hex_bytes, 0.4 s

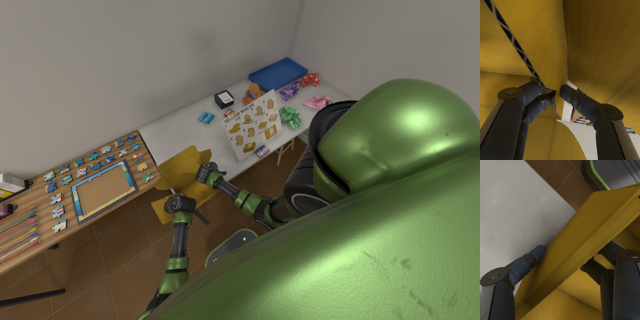R -156 903 395, -1 100 0, -12 0 -99, 31, tips 0 -25 145, 12 34 147, -12 13 143. L -340 877 276, -19 80 57, -87 13 -47, 0, tips 0 6 143, 12 -9 146, -12 -6 146. Base. Camera 925, 0 86 50, 100 0 0

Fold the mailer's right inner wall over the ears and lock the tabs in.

81C8017E077684A62DD778008008008007F27F680080680D7FF7FF7FB7F8801801FFF8008008008008158048007F8813802803803
